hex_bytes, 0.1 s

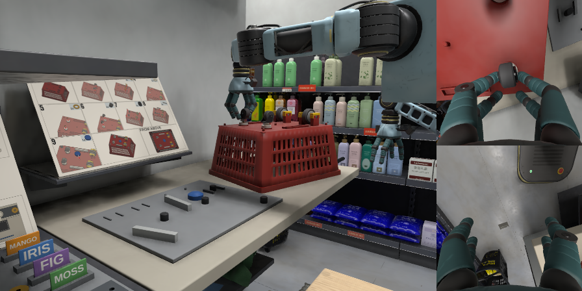R 650 257 1215, 0 100 0, -85 0 -52, 112, tips 19 -66 131, 19 66 131, -19 66 131, -19 -66 131. L 81 86 1165, 0 100 0, -89 0 -46, 23, tips 19 19 132, 19 -20 131, -19 -19 131, -19 19 131. Base. Camera 303, 0 17 99, 100 0 0

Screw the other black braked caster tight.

800800800800800800000800800800800800800800800800800800800800800800800800800F068007687D08008D37B68008CF7B48007327B4800800800
